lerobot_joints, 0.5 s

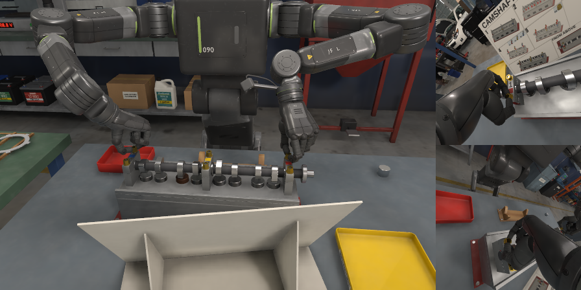R joints 95 40 -109 83 133 -83 -107, 420 -185 163, 0 1 -100, -78 63 0, 2, tips 18 34 106, 18 57 108, 6 45 63, -10 43 56, -22 42 51. L joints 95 52 -109 129 46 -84 106, 416 207 163, 0 -1 -100, -93 -36 1, 3, tips 17 -34 106, 18 -57 108, 7 -45 62, -10 -43 56, -22 -42 51. Torso joints 343. Base. Camera 1079 128 582, -86 -13 -50, -13 99 -2
{"right_j1.pos": 95.4, "right_j2.pos": 39.9, "right_j3.pos": -109.5, "right_j4.pos": 82.7, "right_j5.pos": 132.7, "right_j6.pos": -82.6, "right_j7.pos": -107.3, "right_grip.pos": 3, "right_thumb_x.pos": 17.6, "right_thumb_y.pos": 33.9, "right_thumb_z.pos": 106.2, "right_index_x.pos": 18.3, "right_index_y.pos": 57.4, "right_index_z.pos": 108.3, "right_middle_x.pos": 6.3, "right_middle_y.pos": 45.3, "right_middle_z.pos": 62.6, "right_ring_x.pos": -10.4, "right_ring_y.pos": 43.1, "right_ring_z.pos": 55.6, "right_little_x.pos": -21.9, "right_little_y.pos": 41.8, "right_little_z.pos": 50.9, "left_j1.pos": 95.1, "left_j2.pos": 51.5, "left_j3.pos": -109.1, "left_j4.pos": 129.0, "left_j5.pos": 45.7, "left_j6.pos": -83.8, "left_j7.pos": 105.6, "left_grip.pos": 3, "left_thumb_x.pos": 17.3, "left_thumb_y.pos": -33.8, "left_thumb_z.pos": 106.2, "left_index_x.pos": 18.3, "left_index_y.pos": -57.4, "left_index_z.pos": 108.2, "left_middle_x.pos": 6.8, "left_middle_y.pos": -45.3, "left_middle_z.pos": 62.5, "left_ring_x.pos": -10.0, "left_ring_y.pos": -43.3, "left_ring_z.pos": 55.8, "left_little_x.pos": -21.9, "left_little_y.pos": -41.8, "left_little_z.pos": 51.2, "t1.pos": 342.6, "forward.pos": 0.0, "left.pos": 0.0, "turn_left.pos": 0.0}

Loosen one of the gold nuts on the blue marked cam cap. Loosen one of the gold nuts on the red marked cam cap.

{"right_j1.pos": 96.9, "right_j2.pos": 25.7, "right_j3.pos": -111.7, "right_j4.pos": 82.1, "right_j5.pos": 115.2, "right_j6.pos": -104.9, "right_j7.pos": -152.6, "right_grip.pos": 0, "right_thumb_x.pos": 18.6, "right_thumb_y.pos": 44.4, "right_thumb_z.pos": 100.7, "right_index_x.pos": 20.4, "right_index_y.pos": 46.3, "right_index_z.pos": 101.7, "right_middle_x.pos": 6.3, "right_middle_y.pos": 44.5, "right_middle_z.pos": 63.1, "right_ring_x.pos": -10.6, "right_ring_y.pos": 43.4, "right_ring_z.pos": 55.4, "right_little_x.pos": -21.5, "right_little_y.pos": 41.7, "right_little_z.pos": 50.8, "left_j1.pos": 96.9, "left_j2.pos": 31.5, "left_j3.pos": -109.6, "left_j4.pos": 108.4, "left_j5.pos": 79.1, "left_j6.pos": -108.1, "left_j7.pos": 162.3, "left_grip.pos": 0, "left_thumb_x.pos": 18.8, "left_thumb_y.pos": -43.6, "left_thumb_z.pos": 101.5, "left_index_x.pos": 20.5, "left_index_y.pos": -46.8, "left_index_z.pos": 101.9, "left_middle_x.pos": 6.8, "left_middle_y.pos": -45.3, "left_middle_z.pos": 62.4, "left_ring_x.pos": -10.1, "left_ring_y.pos": -43.6, "left_ring_z.pos": 55.6, "left_little_x.pos": -21.5, "left_little_y.pos": -41.8, "left_little_z.pos": 51.2, "t1.pos": 342.8, "forward.pos": 0.1, "left.pos": -0.1, "turn_left.pos": 0.0}
